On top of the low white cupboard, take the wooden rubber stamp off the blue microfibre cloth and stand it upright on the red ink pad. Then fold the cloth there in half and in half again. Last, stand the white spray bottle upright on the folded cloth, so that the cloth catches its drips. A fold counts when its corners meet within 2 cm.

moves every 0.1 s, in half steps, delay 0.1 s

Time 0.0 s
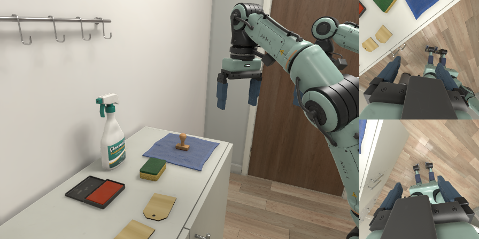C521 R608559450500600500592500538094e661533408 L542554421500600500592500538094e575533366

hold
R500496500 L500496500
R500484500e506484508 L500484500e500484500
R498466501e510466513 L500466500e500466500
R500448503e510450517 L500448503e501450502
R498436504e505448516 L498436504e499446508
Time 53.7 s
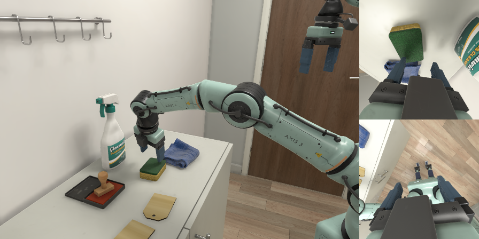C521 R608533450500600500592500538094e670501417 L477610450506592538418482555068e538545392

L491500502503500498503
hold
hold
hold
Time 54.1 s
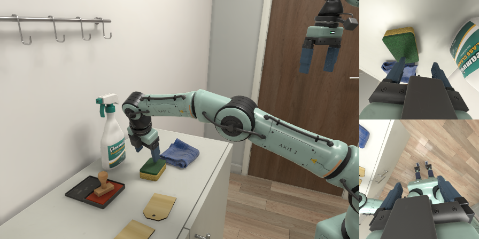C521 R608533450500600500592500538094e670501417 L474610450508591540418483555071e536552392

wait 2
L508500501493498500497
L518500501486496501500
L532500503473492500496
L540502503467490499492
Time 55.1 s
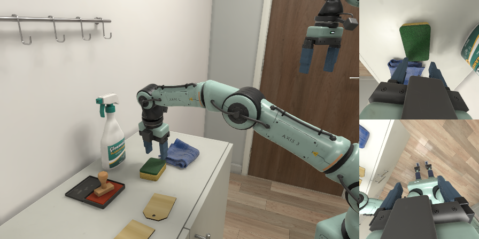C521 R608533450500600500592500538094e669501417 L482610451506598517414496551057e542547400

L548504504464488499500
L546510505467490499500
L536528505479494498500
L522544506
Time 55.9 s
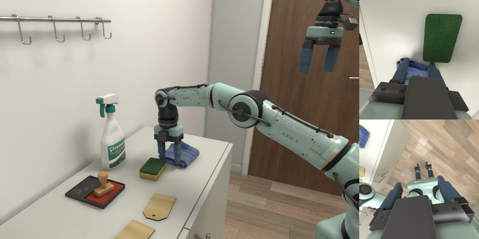C521 R608533450500600500592500538094e670501417 L493618452506599491410510543053e547552410

L500502500
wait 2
L499504498
L499508498
L499512498
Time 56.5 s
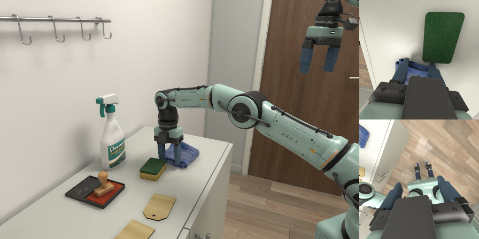C521 R608533450500600500592500538094e669501417 L493619453506599491410509543053e547552411

L499512498
L499514498
L499514498
L500512500
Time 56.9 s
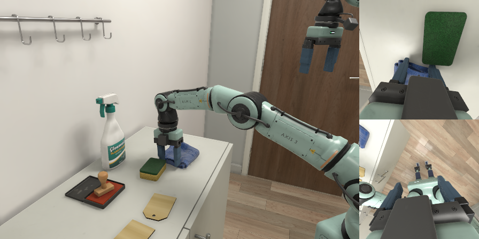C521 R608533450500600500592500538094e670501417 L493621452506599491410510543053e547553411

L500500500
hold
hold
hold
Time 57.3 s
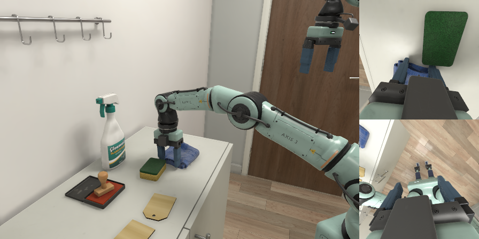C521 R608533450500600500592500538094e670501417 L493621452506599491410509543053e547553410

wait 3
L500502500
L500504500500500500504
L502504499
L503502498500500500504
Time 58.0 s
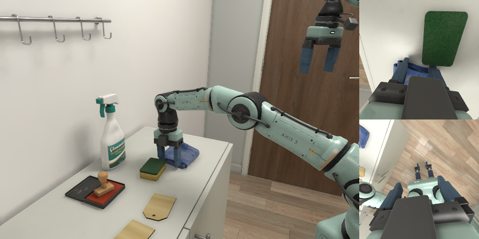C521 R608533450500600500592500538094e669501417 L493622452506599491410509543057e547553411

L505502496
L505504496498500501504
L506502498
hold
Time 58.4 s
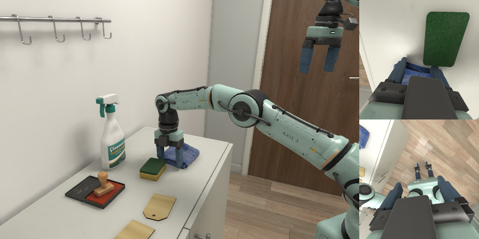C521 R608533450500600500592500538094e670501417 L494622452506599492410509543064e548551410

L504502499499500498500
hold
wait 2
L503504500500500500503
L504504499501500502507
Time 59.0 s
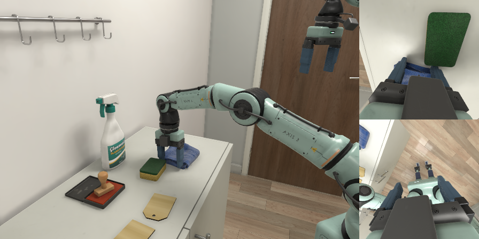C521 R608533450500600500592500538094e670501417 L494621452506599491410509543065e548550410

L506504498502500503500
L506504498502500503500
hold
hold
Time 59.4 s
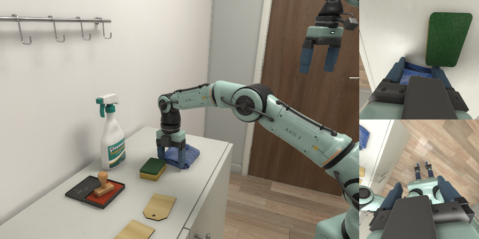C521 R608533450500600500592500538094e669501417 L495622451504600492410507543071e549546409

hold
L502498499
L500490497
L500472497
L496454498
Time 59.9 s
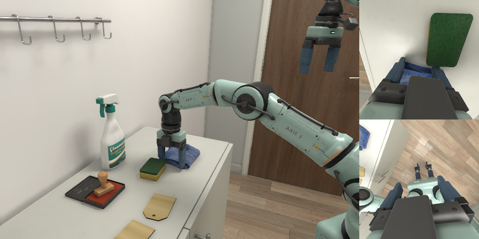C521 R608533450500600500592500538094e670501417 L495621451503600492410506543071e549545409

L482446499507502500500
L465452496517506500500
L449470495529510499500
L440486497537512500500
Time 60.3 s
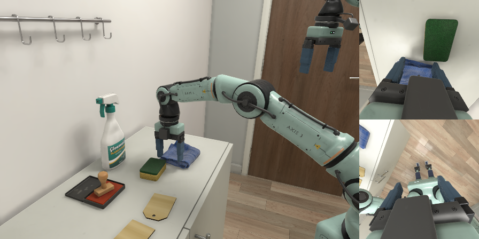C521 R608533450500600500592500538094e669501417 L493613451504600496411505545072e548543407

L439498498542514499500
L440498500543514498500
L444498499540512497500
L452498498536512498500
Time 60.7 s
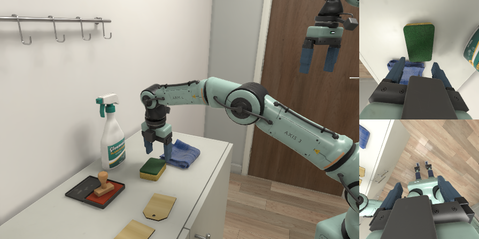C521 R608533450500600500592500538094e670501417 L482611450505598520415494552072e542545399

L462498499527508500500
L473498500520506500500
L486500501
L494502499504502499500
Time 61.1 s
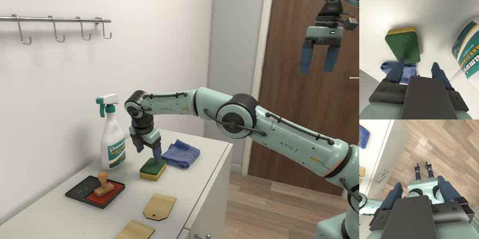C521 R608533450500600500592500538094e670501417 L474610450507592538418484555072e536551393

hold
L500500500
hold
hold
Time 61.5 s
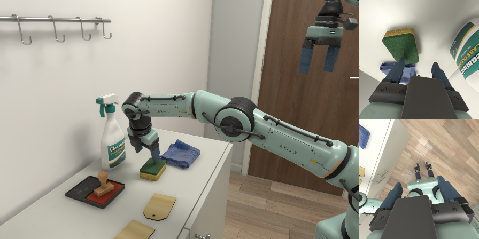C521 R608533450500600500592500538094e669501417 L473611450508592539418483555072e536552393

L505496506498508504497
L510492513498516507496
L515486521494528512500
L519484526492536513500
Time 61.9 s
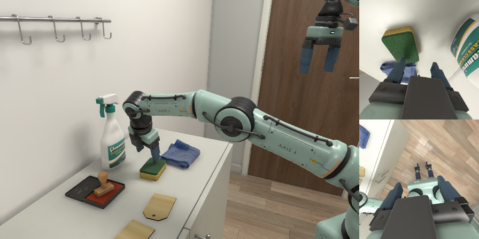C521 R608533450500600500592500538094e669501417 L474610451508592538421482559068e536552394

L524482529491540514500
L525484531491542514496
L527486530489542516500
L527490530490542517500
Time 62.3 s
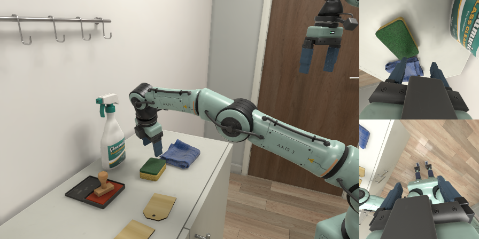C521 R608533450500600500592500538094e669501417 L478607456508594532438480576064e538555399

L530494530492542516500
L529496529492540516496
L530498527491540514500
L531498529489540516500
